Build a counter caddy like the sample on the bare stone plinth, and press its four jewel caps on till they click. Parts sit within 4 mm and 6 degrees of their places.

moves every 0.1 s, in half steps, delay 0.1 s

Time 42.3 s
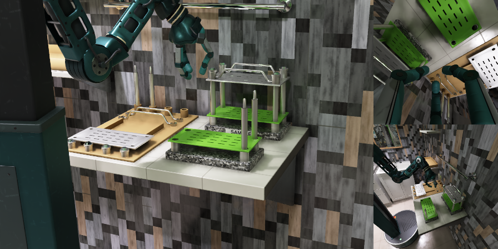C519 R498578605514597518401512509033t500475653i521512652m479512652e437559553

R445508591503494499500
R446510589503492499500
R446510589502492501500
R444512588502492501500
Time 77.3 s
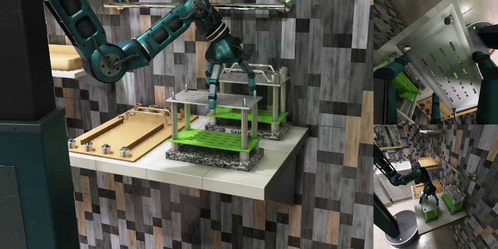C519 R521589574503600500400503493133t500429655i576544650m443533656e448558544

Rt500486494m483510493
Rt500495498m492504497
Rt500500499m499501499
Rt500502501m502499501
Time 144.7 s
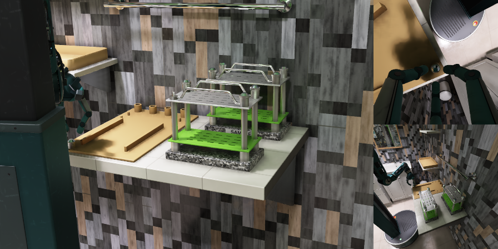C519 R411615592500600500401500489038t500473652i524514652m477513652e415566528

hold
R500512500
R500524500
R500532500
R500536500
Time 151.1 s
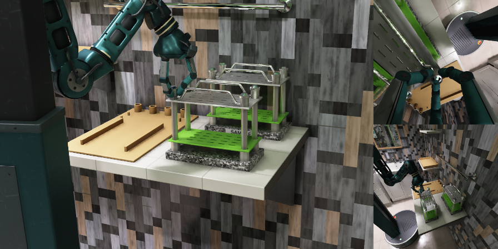C519 R487584571498600501400498495014t500485650i513507650m486508651e428565537

Rt500499500i501500500m499500500
Rt500499499i501500499m499501499
Rt500499499i501501499m499501499
Rt500494500i506503500m495503500
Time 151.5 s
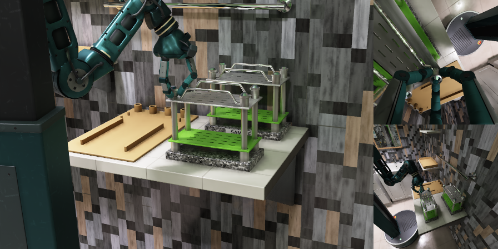C519 R487584571498600501400498495019t500483650i515509651m484510651e428565537

Rt500489502i509505501m492505501
hold
Ri505503501
Rt500498501i502501501
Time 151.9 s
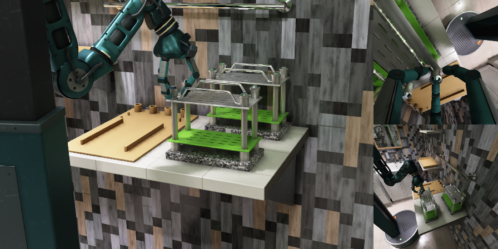C519 R487584571498600501400498495037t500473651i523513651m476514652e428565537

Ri501501501
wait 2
R499484502499500497500
R498470504498500495500t500502500i498499500m502499500
R498468504t500504500i496498500m504498500
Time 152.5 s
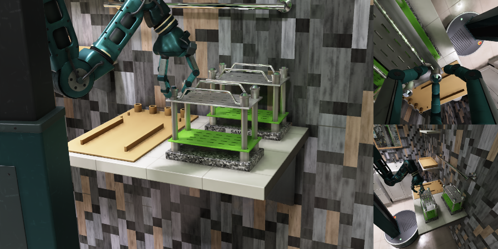C519 R487582572499600500400499495040t500472652i524514652m475514652e429564538

R499474502
R500482500t500504500i496498500m504498500
R500490500t500504500i496498500m504498500
Rt500504500i496498500m504498500
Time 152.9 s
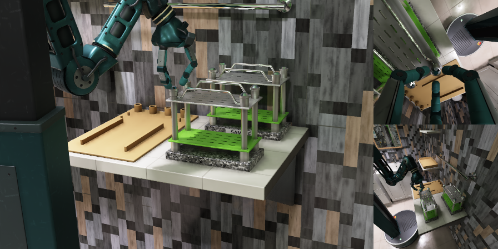C519 R486577572500600500400500495029t500477652i520511652m480512652e431564540

R500498500t500504500i496498500m504498500
Rt500504500i496497500m504498500
Rt500504500i496497500m504498500
R500502500t500504500i496497500m504498500
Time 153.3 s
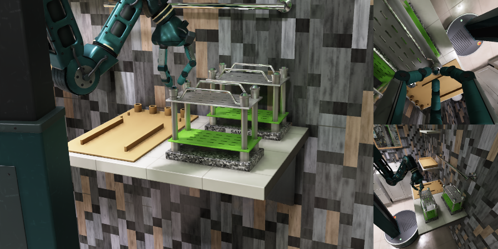C519 R486577572500600500400500495019t500482652i515509653m484509652e431564540

Rt500504500i495497500m504498500
R500502500t500504500i495497500m504498500
R500502500t500504500m504498500
R500504500t500500501i499499499m501500499
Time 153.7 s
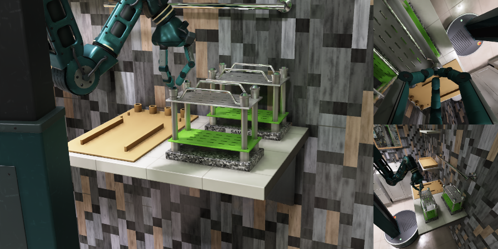C519 R487577572500600500400500495010t500487652i511506653m488507652e431564540

R500506500t500508496i489494493m511494494
R500510500t500501500i499500500m502499500
R498514499t500505498i494497497m505497498
R498522499t500502499
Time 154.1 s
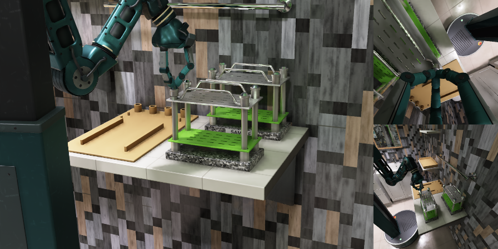C519 R487578572501600500400501495002t500491651i507504651m492505651e430564540

R498530499i495497498
R497532501
R497536501
hold
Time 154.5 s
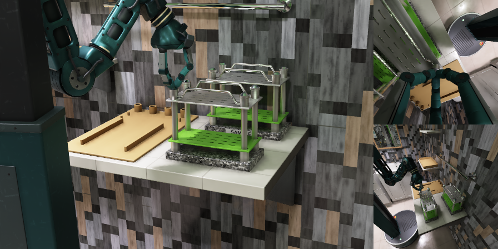C519 R486578572502600501400502495002t500491651i507504650m491505650e430564539

hold
hold
R498522499t500501500i497498499m502499499
R495504502t500498501i500500501m500500501
R487478511499500502500t500490502i509505502m492505502
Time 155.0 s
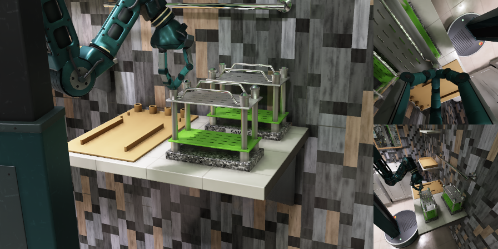C519 R486578572501600501400501495002t500491651i507504650m491505650e430564539

R472456523503500499500t500482502i517510502m485509502
R446462537508500498500t500479501i520512501m481511501
R427484548511500497500t500479500i520511501m481511501
R422496554511500497500t500481500i518510500m482510500
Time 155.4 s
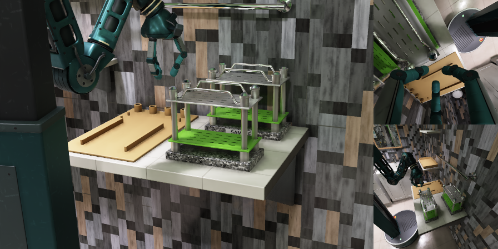C519 R478572578502600504400502495039t500471653i523514652m477513652e430564543

R425498556511500497500t500482500i517510500m483510500
R434498551510500498500t500482500i517510500m483510500
R444500543507500499500t500485500i514508500m486508500
R460500529505500498500
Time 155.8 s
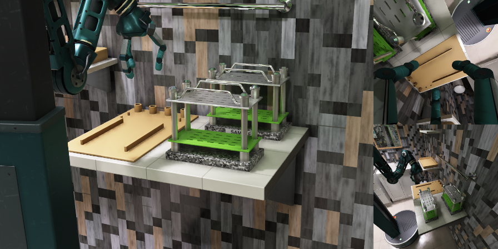C519 R462571590505599512400506496085t500448653i544525653m456525653e423564543

R476500515504500500500m495503500
R489500508
hold
hold
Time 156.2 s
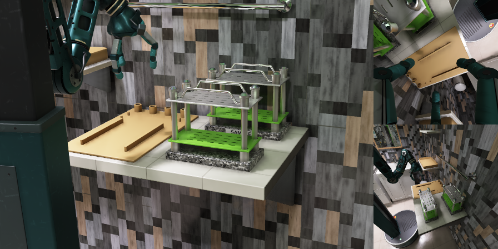C519 R458571594506599514400506496099t500442653i550529653m450529653e421564544

hold
hold
hold
hold
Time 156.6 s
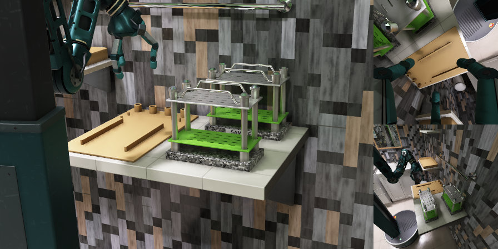C519 R458571594505599514400506496100t500442653i550529653m450529653e421564544

hold
hold
hold
hold
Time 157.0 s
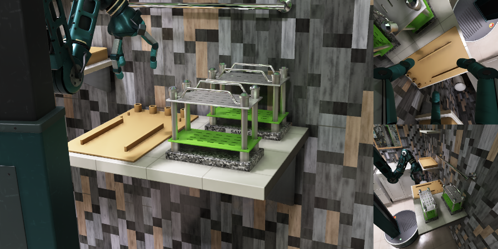C519 R458571594505599514400506496100t500442653i550529653m450529653e421564544

done
